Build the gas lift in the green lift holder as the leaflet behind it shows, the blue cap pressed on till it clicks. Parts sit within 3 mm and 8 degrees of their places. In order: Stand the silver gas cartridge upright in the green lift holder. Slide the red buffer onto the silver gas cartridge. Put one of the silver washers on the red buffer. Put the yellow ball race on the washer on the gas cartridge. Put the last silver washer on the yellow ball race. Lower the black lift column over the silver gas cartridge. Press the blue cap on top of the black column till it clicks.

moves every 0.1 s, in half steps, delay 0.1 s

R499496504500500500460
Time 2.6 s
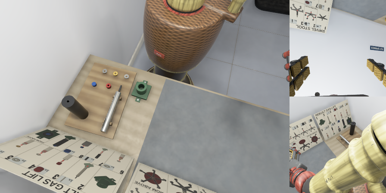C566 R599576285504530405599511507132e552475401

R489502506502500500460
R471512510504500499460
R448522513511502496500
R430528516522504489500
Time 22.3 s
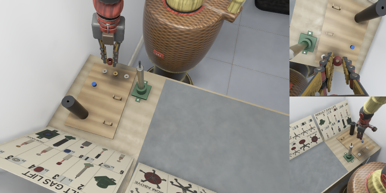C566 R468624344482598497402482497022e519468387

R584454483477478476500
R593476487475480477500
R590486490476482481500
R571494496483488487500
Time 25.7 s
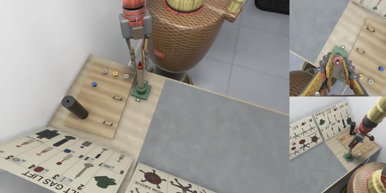C566 R495627340505597475402499480022e526468394

R499498504
hold
hold
R499498504500500500516
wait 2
R500498502
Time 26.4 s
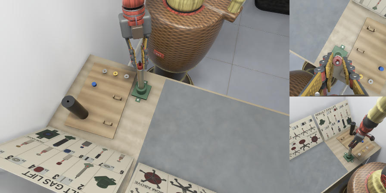C566 R495627340505597474402499480022e525468394

hold
hold
R500492502
R501476504
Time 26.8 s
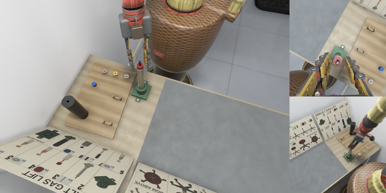C566 R495627340505597475402499480038e525468394

R498466511
R488490533498504498500
R481530555497508496500
R472564565499512494500
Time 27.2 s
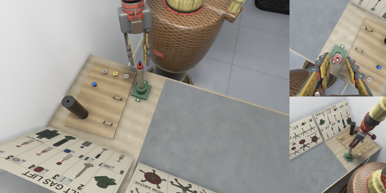C566 R494623342505596474402499480038e528466398

R465580558499514494500
R460588545499518496500
R456592534500520500500
R454592524501520504500
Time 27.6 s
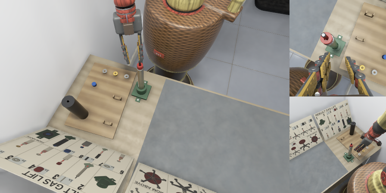C566 R487639353507596472401504490038e518477396

R455594519503522505500
R460596516504522507500
R470594514504520507500
R484574511501514506500
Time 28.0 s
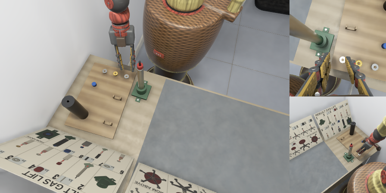C566 R478658357501596473400502504038e509494393

R492548510e493548497
R497520505
R500506502
hold
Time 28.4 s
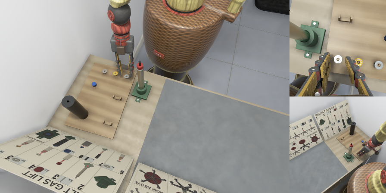C566 R476670359497596473401500510038e507505393

hold
hold
hold
R500516502
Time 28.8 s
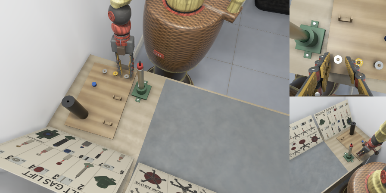C566 R476670359497596473401500510038e507505393

R498534502
R500538502e486536491
R500526502500500502500
R502512502
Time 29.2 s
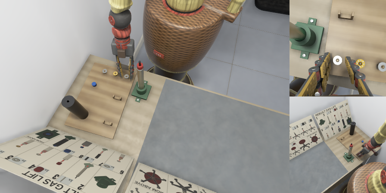C566 R475676359497596473401500510038e506510392

hold
hold
hold
hold
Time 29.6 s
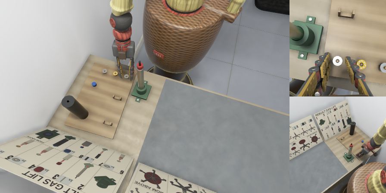C566 R476677359496596474401499510038e506512392

R500498502500500500462
hold
hold
hold
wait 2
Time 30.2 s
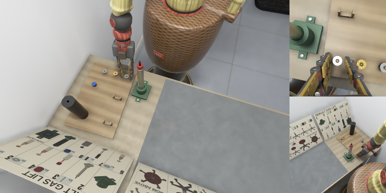C566 R475677359496596474401499510030e506512392

hold
hold
hold
hold
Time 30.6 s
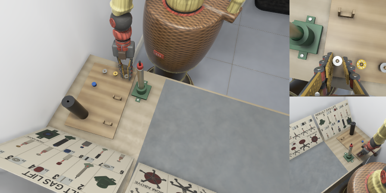C566 R475677359496596474401499510022e506512392

R500490502
R500478502
R502458500498496498500
R505434497496492499500
R509412494495488497500
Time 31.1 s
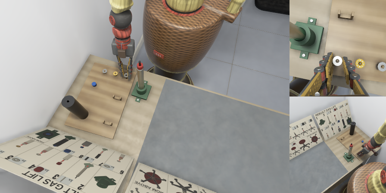C566 R476674359497596473400499510022e507508393

R512394489495484497500
R514384487497484496500
R513380485498484498500
R517380482500486498500
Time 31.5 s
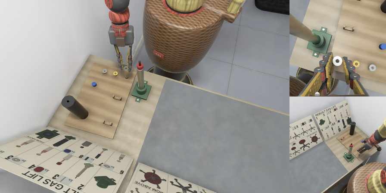C566 R478654357500595470400500500022e511491396

R518382480500488498500
R522384477500488500500
R529386472500486500500
R541406461502484500500
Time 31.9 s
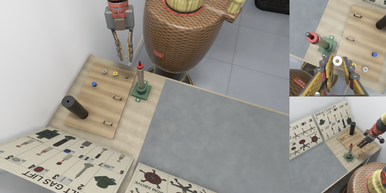C566 R481630353502595470400500492022e522473400

R557438448506482501500
R560470445506484501500
R546486456e503488487
R526494476
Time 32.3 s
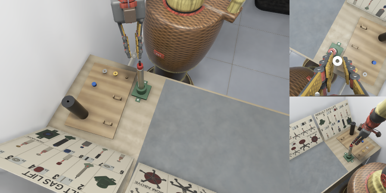C566 R491617343503597474402498481022e532465403

R511498492498498498500
hold
hold
hold
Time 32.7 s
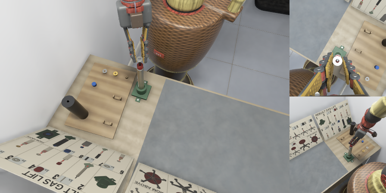C566 R495617340505596474402499479022e532464402

R500504502
R500508502
R501510504
R501508504
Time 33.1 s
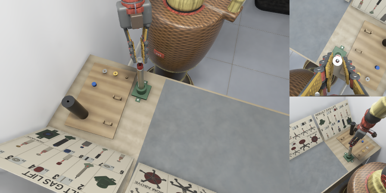C566 R495618340505596474402499479022e532465401

R501508504
R500506502
R500506502
R500510502
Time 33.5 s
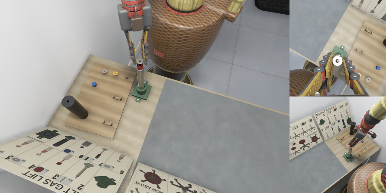C566 R495620340505596474402499479022e530466400

R500516502
R498520502
R498516502
R500510502
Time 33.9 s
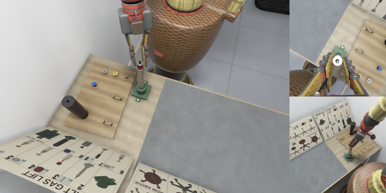C566 R495623340505596474402499479022e528467397

R500502502
hold
hold
hold
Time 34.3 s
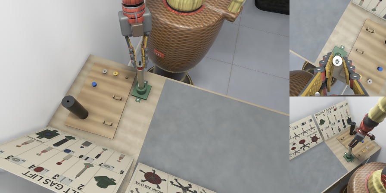C566 R495625340505596474402499479022e528468396

R500498502500500500516
hold
hold
hold
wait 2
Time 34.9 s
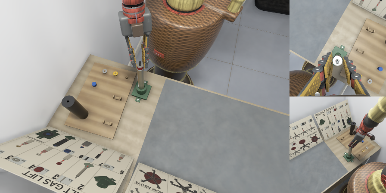C566 R495625340505596474402499479029e527468396

hold
hold
R499486504
R499468504
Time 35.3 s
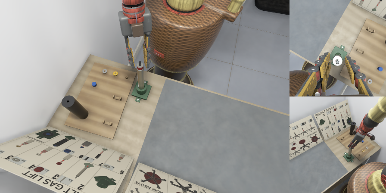C566 R495625340505596474402499479038e528468396

R494474520500504500500
R487506548500508500500
R477542566500514500500
R467564566500520500500
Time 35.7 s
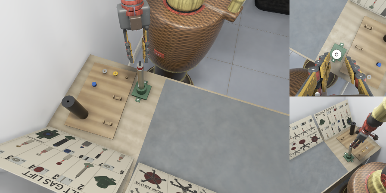C566 R493623345504596474402499483038e530467400

R454576554500522500500
R443580540500522500500
R432578528500520502500e425562474
R427576521500520502500
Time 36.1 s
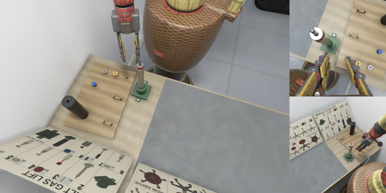C566 R483639355501596473400500497038e521476398

R424576520502520502500
R424572518500520502500
R435574521500522502500
R448578527500526502500
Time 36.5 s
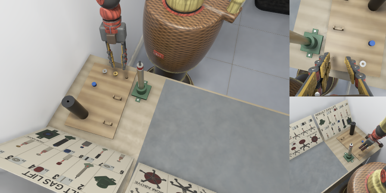C566 R468655358498596473401500511038e506489394

R467572527500522502500
R481556518
R492534510500504502500
hold
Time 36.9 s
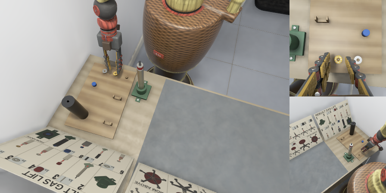C566 R461668363495596473402501522038e499503395

hold
hold
R502498500
R502502500
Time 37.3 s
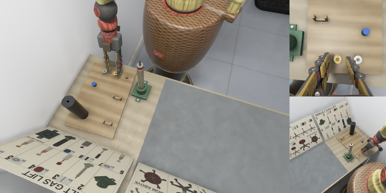C566 R461669363494596474403500523038e499505395

R500516500500500502500
R500532502
R502534502
R502526502
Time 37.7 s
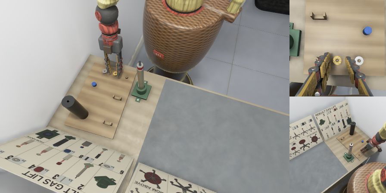C566 R461674363494596474403500523038e499509394

R502512502
hold
hold
hold
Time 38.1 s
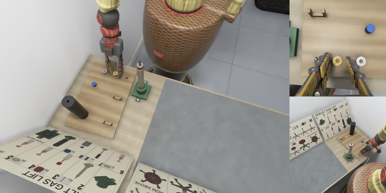C566 R461677363493596474403499523038e499512394

hold
hold
hold
R502498500
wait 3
R502496500500500500462
hold
hold
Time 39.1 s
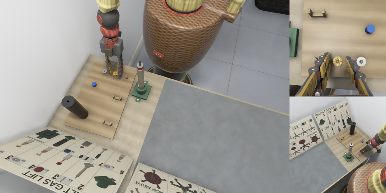C566 R461677363493596474403499523038e499512394

R500498502
hold
hold
hold
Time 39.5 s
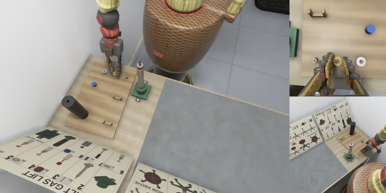C566 R461677363493596474403499523023e498512394

hold
R502490502
R502480502
R507460496
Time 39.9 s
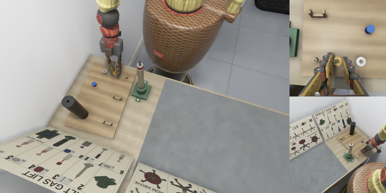C566 R461676363493596474403499523022e499512394

R516440491500496500500
R525420483498488500500
R532408477498480498500
R534398475497478496500
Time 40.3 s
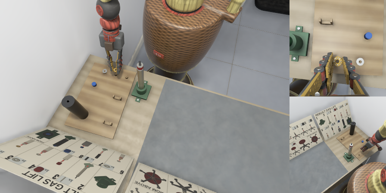C566 R464663360494596473402499518022e503502395

R531394473497478496500
R528394476497480496500
R530396476500482498500
R532396477500482498500
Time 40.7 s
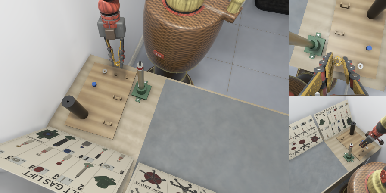C566 R470642355498596471400499504022e511485396

R536398474500482498500
R543402471500482498500
R554410466502480500500
R567432460502480500500
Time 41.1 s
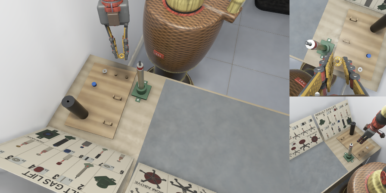C566 R478623349502596472400499492022e524471401

R581460455502480500500
R576484460502484500500
R551492471
R527496484
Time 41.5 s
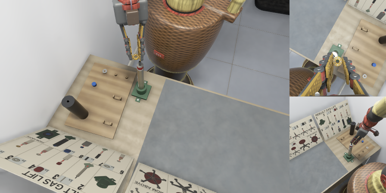C566 R493616341503597475402498480022e535467405

R509500494
hold
hold
hold
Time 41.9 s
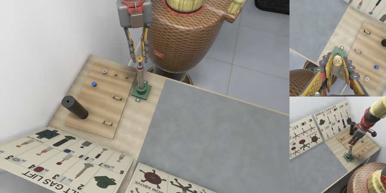C566 R495616339504596474402499480022e535467404

R501498504
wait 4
R499498504
hold
hold
hold
R500502502
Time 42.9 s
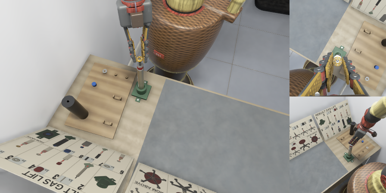C566 R495616340504596474402499479022e535467404

R500506502
R500508502
R500508502
R500506502
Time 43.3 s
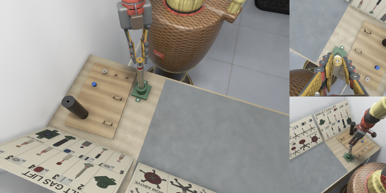C566 R495618340504596474402499479022e534467403

R498506502
R499506504
R499510504
R501516504
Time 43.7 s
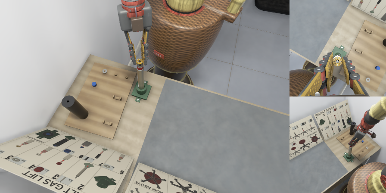C566 R495620340504596474402499479022e533468402

R500520502
R500516502
R498508502
hold
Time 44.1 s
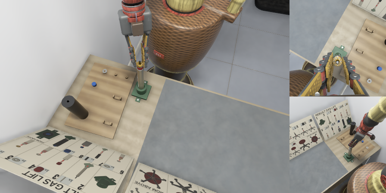C566 R495624339504596474402499479022e531470400

R501500504
hold
R500498502
hold
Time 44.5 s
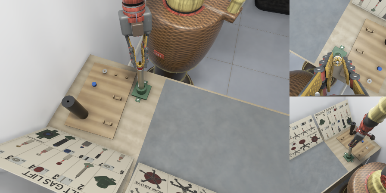C566 R495624340504596474402499480022e531470399

hold
R501498504500500500516
hold
hold
hold
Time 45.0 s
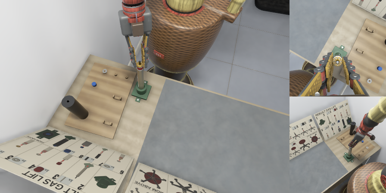C566 R495624340504596474402499479023e531470399

hold
hold
hold
hold
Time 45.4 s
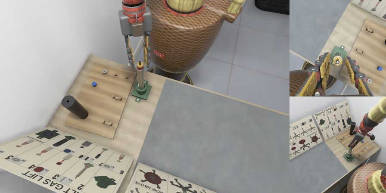C566 R495624340504596474402499479038e530470399

R496486503
R493466506
R483472528500506500500
R474506562500516500500
R462544581500526498500e461508490
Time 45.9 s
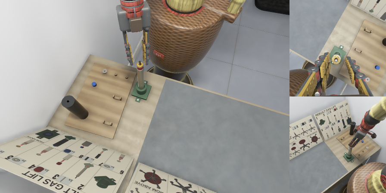C566 R493620341504596474402498481038e533468403

R442566573500530498500e433520471
R421576553500530500500
R412582538502528502500
R410574531500524502500
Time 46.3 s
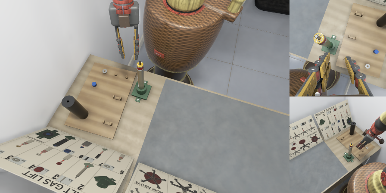C566 R482632355501596473400500499038e522473399

R410574529500524502500
R411576526500524502500
R411578526502524502500
R418582529500524502500
